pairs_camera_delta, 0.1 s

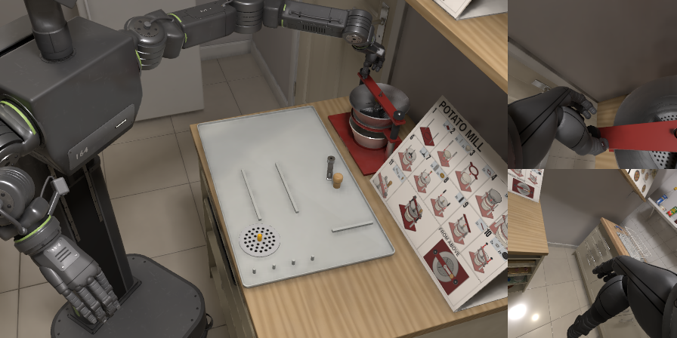R -257 191 792, -1 71 70, 84 39 -38, 81, tips 13 -10 103, 18 89 104, 3 90 105, -11 90 102, -24 88 86. L 340 -283 1468, -1 71 70, -70 50 -51, 42, tips 12 -12 104, 17 -66 105, 3 -66 105, -10 -67 102, -23 -68 92. Base. Camera 1012, 0 -71 -70

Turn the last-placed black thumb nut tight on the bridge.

R: position x=+0 y=-1 z=+0 | L: position x=-17 y=-13 z=+13 rotation rx=+0.0 ry=+0.1 rz=-0.2 thumb thumb_x=+0 thumb_y=+0 thumb_z=+0 index index_x=+0 index_y=+0 index_z=+0 middle middle_x=+0 middle_y=+1 middle_z=+0 ring ring_x=+0 ring_y=+0 ring_z=+0 little little_x=+0 little_y=+0 little_z=+0 | base forward=+0 left=+0 turn_left=+0.0
